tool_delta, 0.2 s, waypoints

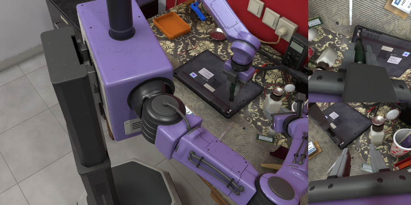R 404 918 696, -9 58 81, 99 0 10, 42. L 284 935 816, 0 100 0, -73 0 68, 23. Base. Camera 1096, 0 78 63, 100 1 0

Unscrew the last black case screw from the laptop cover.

R500500501500500500500 L496493502500500364477 B500500500
